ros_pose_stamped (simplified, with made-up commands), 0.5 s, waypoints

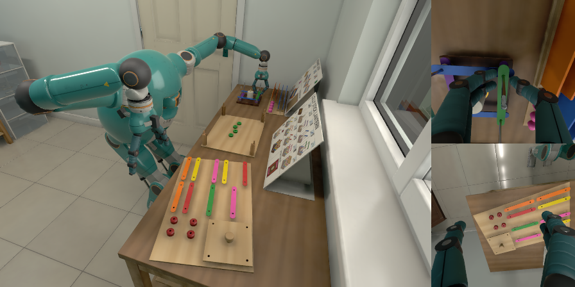R 365 -471 251, 0 0 -100, 0 100 0, 126, tips 0 -75 146, 12 74 147, -12 74 147. L 451 621 57, 0 0 -100, 100 8 0, 21, tips 0 20 145, 12 -18 146, -12 -19 147. Base. Camera 739 -897 666, -30 76 -57, 92 38 3
right_pose: {position: {x: 0.3653, y: -0.4712, z: 0.2510}, orientation: {x: 0.001, y: 1.000, z: 0.000, w: 0.000}}
right_gripper: {position: 0.1261}
right_thumb: {thumb_x: 0.0000, thumb_y: -0.0749, thumb_z: 0.1456}
right_index: {index_x: 0.0115, index_y: 0.0737, index_z: 0.1467}
right_middle: {middle_x: -0.0115, middle_y: 0.0736, middle_z: 0.1467}
left_pose: {position: {x: 0.4507, y: 0.6212, z: 0.0567}, orientation: {x: 0.678, y: 0.735, z: 0.002, w: 0.001}}
left_gripper: {position: 0.0213}
left_thumb: {thumb_x: 0.0000, thumb_y: 0.0198, thumb_z: 0.1454}
left_index: {index_x: 0.0115, index_y: -0.0183, index_z: 0.1465}
left_middle: {middle_x: -0.0115, middle_y: -0.0189, middle_z: 0.1467}
base: {forward: 0.0000, left: 0.0000, turn_left: 0.000}

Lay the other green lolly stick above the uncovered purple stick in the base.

right_pose: {position: {x: 0.3653, y: -0.4710, z: 0.2507}, orientation: {x: 0.001, y: 1.000, z: 0.000, w: 0.000}}
left_pose: {position: {x: 0.4503, y: 0.6206, z: 0.1016}, orientation: {x: 0.678, y: 0.735, z: 0.002, w: 0.002}}
left_gripper: {position: 0.0224}
left_thumb: {thumb_x: 0.0000, thumb_y: 0.0208, thumb_z: 0.1453}
left_index: {index_x: 0.0115, index_y: -0.0189, index_z: 0.1465}
left_middle: {middle_x: -0.0115, middle_y: -0.0193, middle_z: 0.1466}
base: {forward: 0.0000, left: -0.0002, turn_left: 0.000}
